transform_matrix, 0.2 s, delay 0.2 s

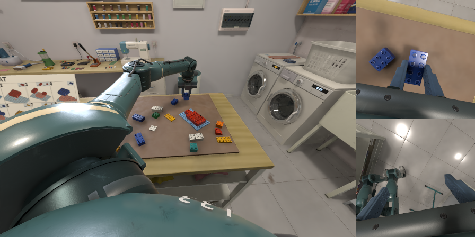R 302 -413 229, 0 0 -100, 0 -100 0, 110. L 606 504 67, 15 18 -97, 74 -67 -1, 31. Base. Head 45 41. Camera 89 59 458, 53 53 -66, 71 -71 0
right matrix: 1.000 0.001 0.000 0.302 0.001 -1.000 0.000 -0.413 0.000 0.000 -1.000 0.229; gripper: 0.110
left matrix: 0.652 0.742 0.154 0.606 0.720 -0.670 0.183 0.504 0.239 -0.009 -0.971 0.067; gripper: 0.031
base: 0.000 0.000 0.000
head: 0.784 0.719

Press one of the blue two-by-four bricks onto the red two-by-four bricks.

right matrix: 1.000 0.000 0.000 0.301 0.000 -1.000 0.000 -0.413 0.000 0.000 -1.000 0.229
left matrix: 0.450 0.887 0.101 0.569 0.861 -0.461 0.213 0.423 0.236 -0.009 -0.972 0.078; gripper: 0.001
